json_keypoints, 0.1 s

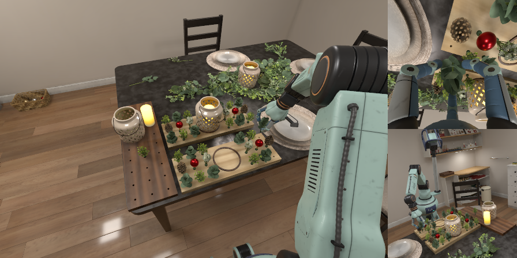R 493 -314 127, 23 9 -97, 15 98 12, 45, tips 0 -31 146, 25 15 146, -27 16 146. Base. Head -18 48. Camera 49 185 736, 63 -21 -74, -31 -95 0
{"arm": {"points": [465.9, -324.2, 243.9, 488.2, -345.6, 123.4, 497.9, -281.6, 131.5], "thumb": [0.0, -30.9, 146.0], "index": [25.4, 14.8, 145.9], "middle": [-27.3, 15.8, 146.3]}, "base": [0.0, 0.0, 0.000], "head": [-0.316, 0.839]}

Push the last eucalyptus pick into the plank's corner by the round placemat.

{"arm": {"points": [466.8, -329.1, 229.2, 491.1, -341.1, 109.6, 494.7, -291.3, 115.9], "thumb": [0.0, -18.5, 141.5], "index": [9.9, 6.4, 140.0], "middle": [-11.0, 5.3, 139.3]}}
